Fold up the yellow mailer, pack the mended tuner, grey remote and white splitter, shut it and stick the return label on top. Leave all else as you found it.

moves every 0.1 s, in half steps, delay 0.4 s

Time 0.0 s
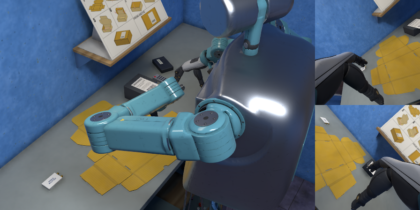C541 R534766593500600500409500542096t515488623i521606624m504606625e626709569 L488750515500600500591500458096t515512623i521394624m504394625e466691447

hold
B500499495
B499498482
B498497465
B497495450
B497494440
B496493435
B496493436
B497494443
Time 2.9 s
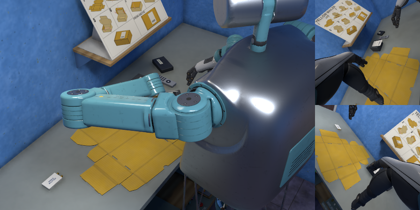C541 R543759581500600500404500530096t515488623i521606624m504606625e639718561 L488748530499600500532500405096t515512623i521394624m504394625e450680457

R396478457500464502500 L432496474500538500500e496444471
R406480461500468502500e439502500 L439496478500534500500e500458482
R412480462500470502500e404486502 L443496481500532500500e499476484
R408480462500468500500e396482498 L445496481500530500500e499504475
R408482462500468500500 L450498482500528500500
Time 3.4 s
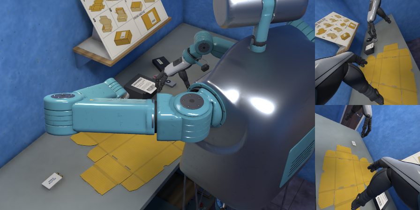C541 R513753568501600500400501494096t515488623i521606624m504606625e609723567 L469747522500600499495499400096t515512623i521394624m504394625e445667438

R423484467500474500500 L461498482500526500500
R444488475500480500500 L472498488500520500500
R472492488 L487498493500510500500
hold
hold
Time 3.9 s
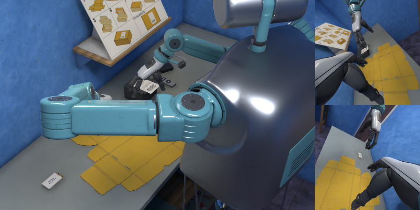C541 R489748558500600500406500466096t515488623i521606624m504606625e582720567 L454747517500600500468500405096t515512623i521394624m504394625e445664432

hold
R500502500 L500502500
R500508500 L500506500e500520498
R502518500e502516500 L500516500e502542490
R502528500e502528502 L500526500e500556488
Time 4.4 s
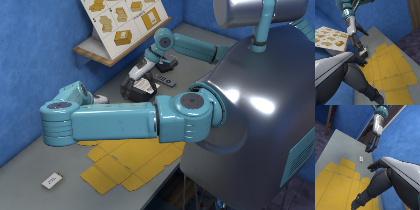C541 R484746556500600500408500460096t515488623i521606624m504606625e573716566 L452746515500600500462500407096t515512623i521394624m504394625e445667430

R500536500e499538504 L500536500e502564490
R498542502e499544504 L500544500e502570490
R500550502e500548502 L500552500e502574492
R500556500e502550500 L500556500e503574494
R500554500e502548500 L500554500e503568496
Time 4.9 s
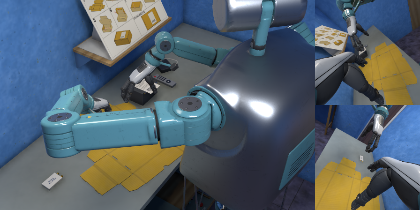C541 R484751556500600500408500460096t515488623i521606624m504606625e574720566 L452750515500600500462500407096t515512623i521394624m504394625e445675428

R500546500e502544502 L500546500e501560496
R500540500e499542504 L500540500e501552496
R500540500e499542504 L500542500e500552498
R500540500e499544504 L500540500e500552498
R500542500e499546504 L500542500e500554498
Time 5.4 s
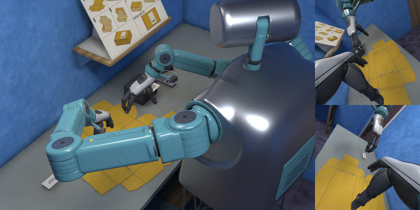C541 R484764556500600500408500460096t515488623i521606624m504606625e574732566 L452764515500600500462500407096t515512623i521394624m504394625e445693426

R500544500e499546504 L498544500e500556498
R500544500e499544504 L500544500e498554498
R500540500e499544504 L500540500e498552498
R500540500e499544504 L500540500e498552498
R500540500e499544506 L500542500e498552498
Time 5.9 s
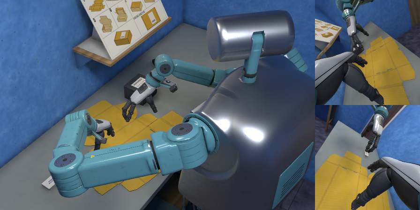C541 R484775556500600500408500460096t515488623i521606624m504606625e574744567 L452775515500600500462500407096t515512623i521394624m504394625e445707425

R500544500e499546504 L500544500e498554500
R500546500e499546504 L500544500e498554500
R500544500e499544506 L500542500e498552500
R500538500e499544506 L500540500e498552500
R500538500e499544506 L500540500e498552500
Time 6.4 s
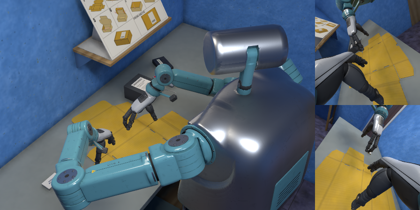C541 R484787556500600500408500460096t515488623i521606624m504606625e574755568 L452787515500600500462500407096t515512623i521394624m504394625e445722425

R500542500e499544506 L500542500e498552500
R500542500e498544508 L500540500e498552498
R500538500e498544508 L500538500e498554498
R500534500e496542509 L500534500e498554498
R500526500e496538509 L500528500e498548498
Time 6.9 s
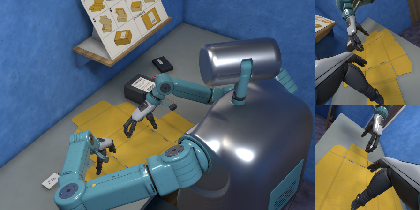C541 R484798556500600500408500460096t515488623i521606624m504606625e574767570 L452798515500600500462500407096t515512623i521394624m504394625e445735424

R500516500e497526507 L500516500e500536498
Re499510504 Le502520498
hold
hold
hold
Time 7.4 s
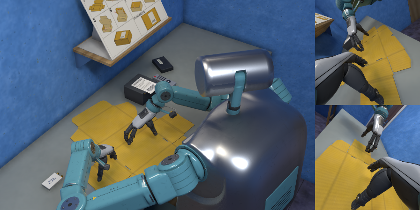C541 R484806556500600500408500460096t515488623i521606624m504606625e573779572 L452806515500600500462500407096t515512623i521394624m504394625e444749423

hold
E502500
E519498
E548494
E579491
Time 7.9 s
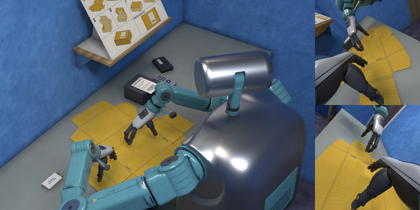C541 R484807556500600500408500460096t515488623i521606624m504606625e573780572 L452807515500600500462500407096t515512623i521394624m504394625e444752423

E597489
E595489
E572492
hold
hold
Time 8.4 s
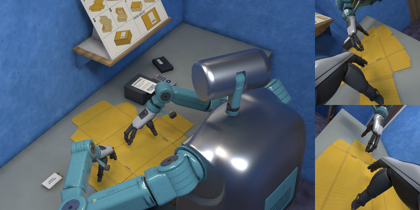C541 R484807556500600500408500460096t515488623i521606624m504606625e573780572 L452807515500600500462500407096t515512623i521394624m504394625e444752423

hold
hold
hold
hold
hold
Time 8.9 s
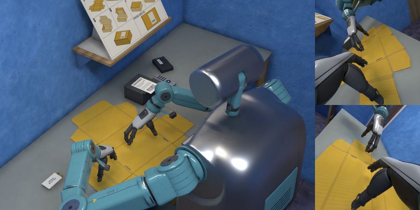C541 R484807556500600500408500460096t515488623i521606624m504606625e573780572 L452807515500600500462500407096t515512623i521394624m504394625e444752423

Lm500501500
Li498500500m500515500
Li496500500m500547485
Li495500500m501555465
Lm502543453
Li498500500m502519464
hold
Lm501501494
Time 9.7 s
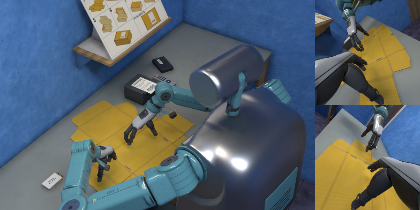C541 R484807556500600500408500460096t515488623i521606624m504606625e573780572 L452807515500600500462500407087t515512623i518395624m504426619e444752423

Lm500500498
Rm500499500
Ri498500500m500485500
Ri496500500m500453485
Ri495500500m501445465
Rm502457453
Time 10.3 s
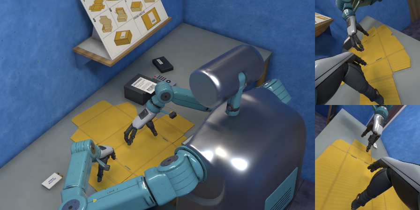C541 R484807556500600500408500460096t515488623i521606624m504606625e573780572 L452807515500600500462500407072t515512623i516395624m506456575e444752423

Ri498500500m502481463
hold
hold
hold
R498526499 L496502505500502500500t500495501i500505501
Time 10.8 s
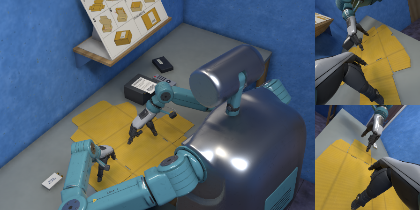C541 R484807556500600500408500460072t515488623i516604624m505546586e573780572 L452807515500600500462500407072t515512623i516394624m506456575e444752423

R498550496499498502500 L492504512500506500500t500489501i499511501
R498554496 L488506516499506502500t500488501i500512501
R498540499 L487506518499506502500t500489500i500513496
R500530500 L486506519499506502500t500490494i500513488
R500522500 L483506522500508500500t500488487i501513483
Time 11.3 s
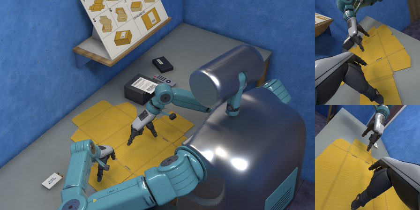C541 R484810555500600500408500460071t515488623i516605624m506543574e573780572 L451807516500600500461500408068t515510624i516398625m506456575e444752424

R500518500 L482506524500510500500t501488484i501510487
R500520500 L482508527499510502500t501491487i501509493
R503522500 L481510528497510500500i500503498
Rt500503501 L478510528497510500500t500497497i500503499
L478508528499510502500t500498499
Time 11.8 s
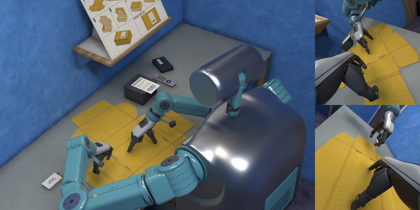C541 R483818555499600500409499459073t515487623i516605624m506543574e575783569 L447808521500600499455499411036t516489616i516421611m506456575e444754430

Rt501504502 L478510528499510502500t500493499i501505499m500500498
Rt501505502i500501500 L479510527499508502500t500498500i500501500m500500499
L480508525499508502500t500496499i501503499
Rt501505502i500502499 L482508524499508502500t500491498i501509497m500500498
Rt501506502 L483508522499508502500t500502500i500500501m500500501
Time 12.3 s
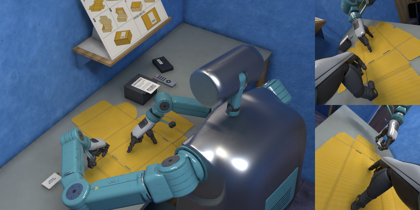C541 R483819555499600500409499459074t515485622i515605624m506543574e575783569 L442811528499600498447497415025t517482606i517427607m506456575e444755441

R503520503 L484506521499506502500t500502501i499496502
L486506519499506502500
Rt501507502 L487506518499506502500
Ri500503499 L490504515499506502500
Rt501508503 L491504513500504500500
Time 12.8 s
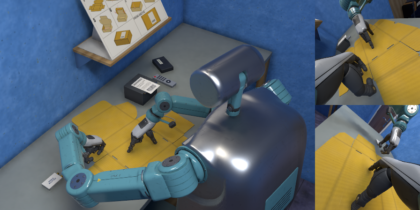C541 R483818555499600500409499459073t515486622i515604624m506543574e575783569 L437813534498600497441496420016t516476605i517433606m506456573e445756451

L491504511500502500500
L493504508500502500500
Rt501508502
hold
Rt501508503
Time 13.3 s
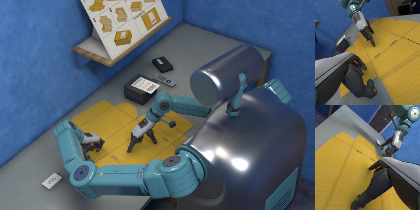C541 R483819555499600500409499459073t515486622i515606624m506543574e574783569 L435814538497600496437495423021t516478606i517428608m506456574e447755459

hold
hold
L496502502
Rt501508502 L496504502
Rt501509502
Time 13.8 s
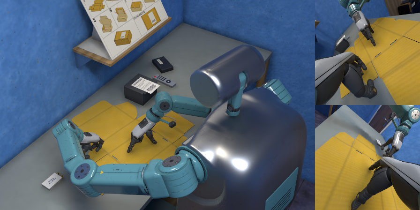C541 R483819555499600500409499459072t515487622i515606623m506543574e574783569 L434814538497600496436495423021t516478606i517428608m506456574e447755461

hold
Ri500501500
Rt500506502
Rt500503501i500499500 Li504508504
Rt499500500 Li505514494
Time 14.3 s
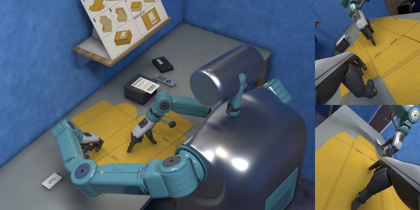C541 R483819555499600500409499459072t515488622i515606623m506543574e574783569 L434814538497600496437495423021t516478606i517428608m506456574e448755461

Rt499497499 Li504514493
Rt499497499 Li502514492
Li500512491
Li499511490
Li499510489
Li499508489
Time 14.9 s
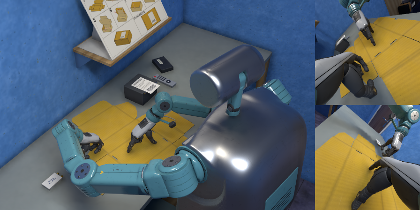C541 R483819555499600500409499459073t515486621i515606623m506543574e575783569 L434814538497600496437495423015t517478606i521440604m506456574e448755461

Li499507489
Li499507490
Li499507492
Ri501499500 Li499506494
Ri501498500 Li500503496
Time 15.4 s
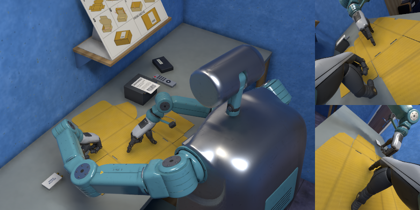C541 R483819555498600499409498459074t515485621i515605623m506543574e575783569 L434814538497600496437495423006t516478606i521457590m506456574e448755461

Ri501496501
Ri500495502
Ri500493503 L499500502
Ri500491503
Ri501490503
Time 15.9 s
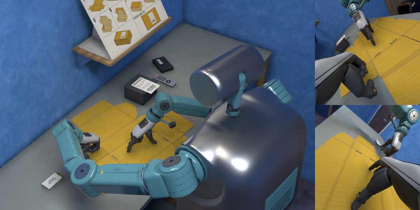C541 R483819555498600499409498459074t515485621i515605623m506543574e575783569 L434814538497600496437495423002t516478606i519467577m506456574e448755461

Ri501490502
Ri501490502
Rt499500500i501490502
Ri501489503
Ri501488503
Ri501487503
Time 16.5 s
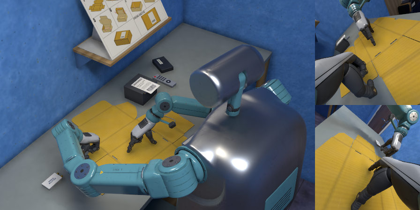C541 R483819555497600499409497459074t515484620i515603624m506543574e575784569 L434814538497600496437495423002t516478606i520466576m506456574e448755461

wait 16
L502528504
L506550508
Ri502488503 L508552509
L506536511
L512522513
L517506517
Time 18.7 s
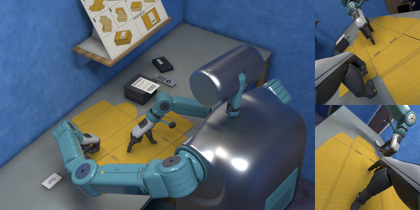C541 R482819555497600499409497459074t515484620i515602625m506543574e575784569 L434818539497600496437495423002t516478606i520467576m506456574e448756461

L512492513504496495500
L506474508513492488500
L505460507527488478500e486506456
Ri501489502 L506454508538486472500
L509452511547484467500
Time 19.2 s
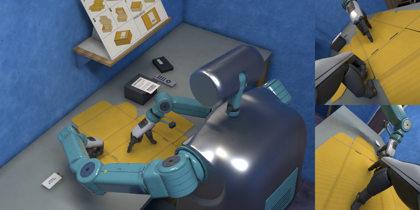C541 R482818555497600499409497460074t515483620i516601625m506543574e575784569 L437823542497600496437495423002t516479606i520467576m506456574e451759465

L514452515552482465500
L518458519545482473500
L526468528531484482500
Ri501491502 L537480540511490494500
L547494549493496502500
